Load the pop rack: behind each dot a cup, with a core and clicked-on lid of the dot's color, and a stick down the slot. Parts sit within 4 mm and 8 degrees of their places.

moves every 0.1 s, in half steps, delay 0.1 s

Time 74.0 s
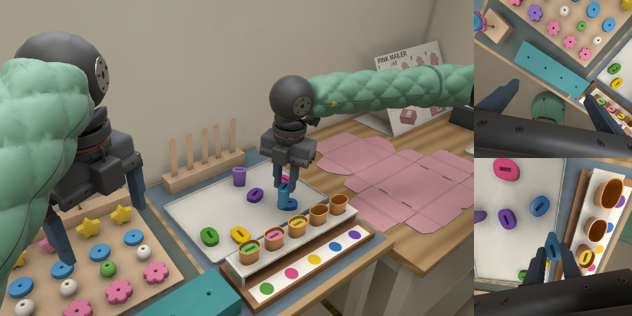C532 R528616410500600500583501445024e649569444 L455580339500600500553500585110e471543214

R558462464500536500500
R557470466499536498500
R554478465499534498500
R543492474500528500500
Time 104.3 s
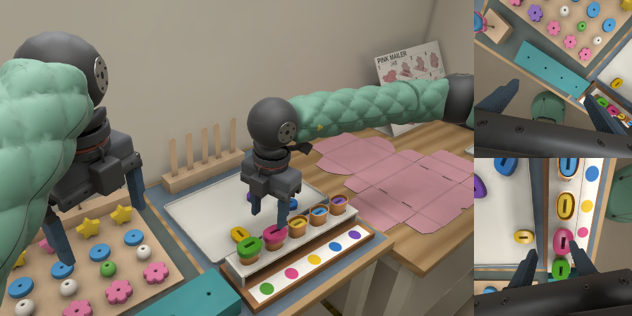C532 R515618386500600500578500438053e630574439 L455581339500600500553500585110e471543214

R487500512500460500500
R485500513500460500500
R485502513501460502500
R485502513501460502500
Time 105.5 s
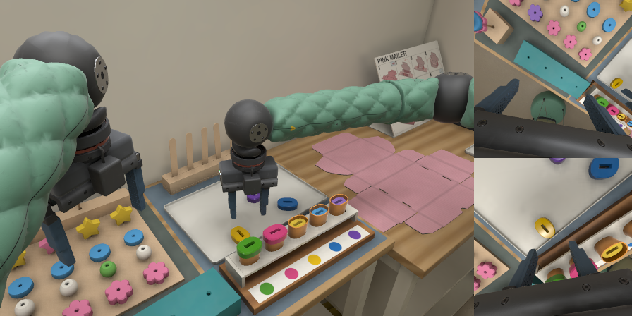C532 R505624395500600500598500520053e625573437 L455581339500600500553500585110e471543214

R485524513500460500500
R487536512500462500500
R488544511500466500500
R493548508500476500500
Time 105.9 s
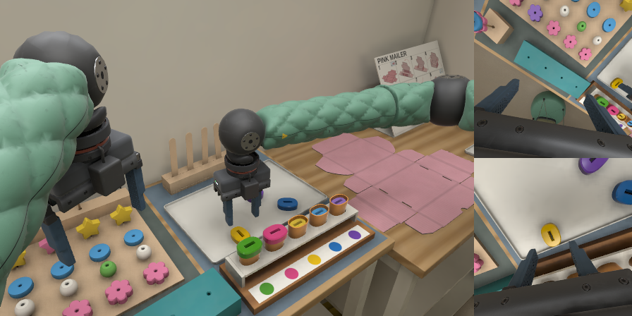C532 R502630399500600500589500547053e623575436 L455581339500600500553500585110e471543214

R497542502501488502500
R500526500
hold
R502496499500500500500
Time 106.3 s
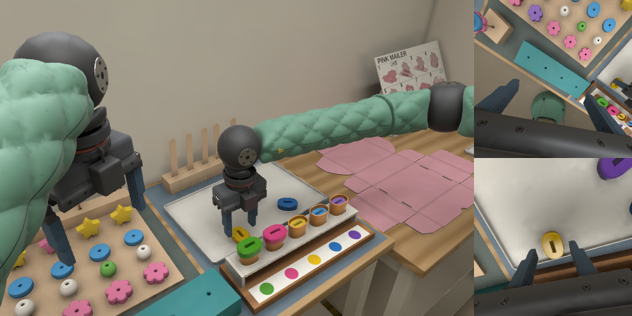C532 R501638400500600500584500554053e623578435 L455581339500600500553500585110e471543214

hold
R500498497
R500506497500494500500
R502512496500490500500
R502516496
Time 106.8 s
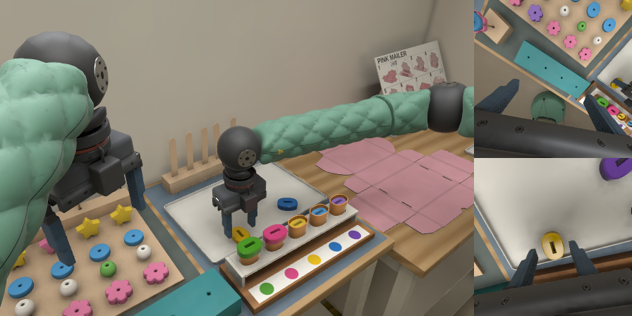C532 R501639400500600500583500556053e623578435 L455581339500600500553500585110e471543214

R500516497
R502510499
hold
hold
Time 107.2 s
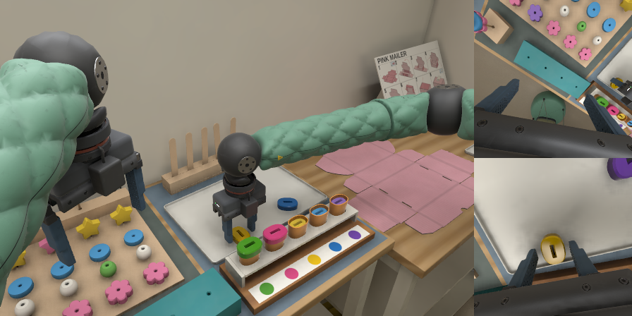C532 R501642399500600500582500557053e622580435 L455581339500600500553500585110e471543214

R500498497500500500477
hold
hold
R502496499
hold
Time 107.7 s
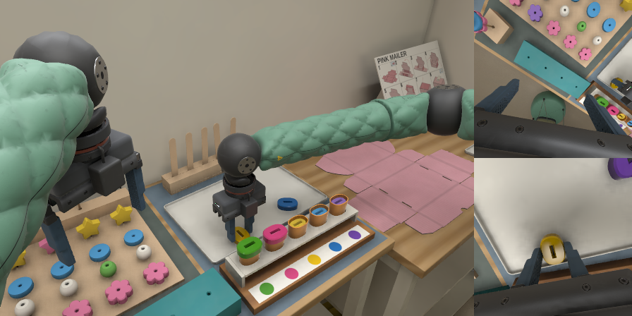C532 R500643399500600500582500557038e622580435 L455581339500600500553500585110e471543214

hold
R502492499
R503474498500500500490
R505452496500502500500
R511436494500514500500
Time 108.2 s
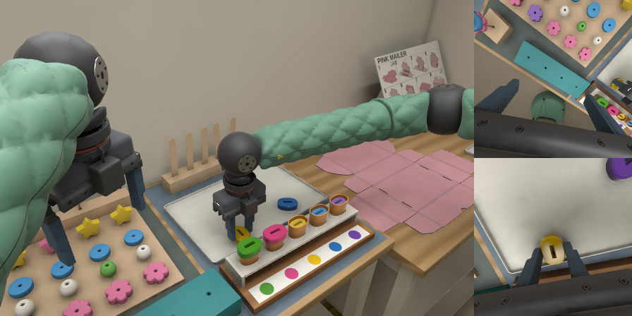C532 R501641399500600500582500557037e623579435 L455581339500600500553500585110e471543214

R518432494500526500500
R525440494500534500500
R527454493500536500500
R528462491500540500500
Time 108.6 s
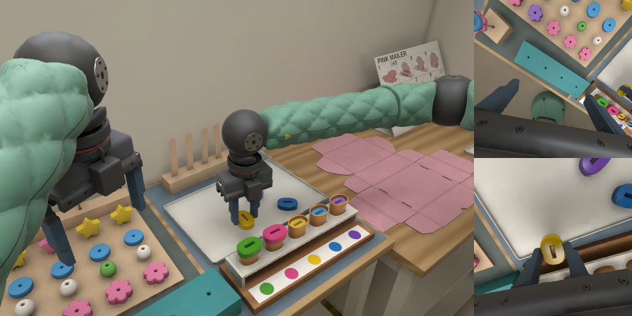C532 R504628398500600500590500544037e625575437 L455581339500600500553500585110e471543214

R527470493500538500500
R527474493500538500500e505492504
R528474491500540500500
R527476490499538498500
